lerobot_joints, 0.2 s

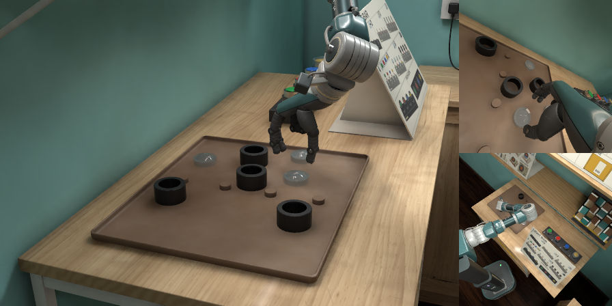R joints 33 95 -64 124 48 -89 139, 306 -477 65, 0 -1 -100, -13 -99 1, 59, tips 15 10 124, 24 84 126, 6 84 126, -10 40 66, -21 39 60. Torso joints 777. Base. Camera 1167 64 494, -71 -58 -39, -62 78 -3
{"j1.pos": 32.7, "j2.pos": 95.5, "j3.pos": -63.6, "j4.pos": 124.4, "j5.pos": 48.1, "j6.pos": -89.3, "j7.pos": 138.6, "grip.pos": 61, "thumb_x.pos": 14.8, "thumb_y.pos": 9.7, "thumb_z.pos": 124.2, "index_x.pos": 24.2, "index_y.pos": 83.7, "index_z.pos": 125.8, "middle_x.pos": 6.2, "middle_y.pos": 83.5, "middle_z.pos": 125.6, "ring_x.pos": -9.9, "ring_y.pos": 40.3, "ring_z.pos": 66.3, "little_x.pos": -21.0, "little_y.pos": 38.8, "little_z.pos": 59.7, "t1.pos": 777.3, "forward.pos": 0.0, "left.pos": 0.0, "turn_left.pos": 0.0}

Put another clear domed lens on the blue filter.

{"j1.pos": 31.2, "j2.pos": 93.4, "j3.pos": -64.8, "j4.pos": 123.2, "j5.pos": 45.1, "j6.pos": -87.8, "j7.pos": 138.9, "grip.pos": 61, "thumb_x.pos": 14.9, "thumb_y.pos": 9.8, "thumb_z.pos": 124.3, "index_x.pos": 24.2, "index_y.pos": 84.3, "index_z.pos": 125.8, "middle_x.pos": 6.2, "middle_y.pos": 83.7, "middle_z.pos": 125.6, "ring_x.pos": -10.0, "ring_y.pos": 40.4, "ring_z.pos": 65.3, "little_x.pos": -20.7, "little_y.pos": 38.7, "little_z.pos": 59.8, "t1.pos": 777.4, "forward.pos": 0.0, "left.pos": 0.0, "turn_left.pos": 0.0}
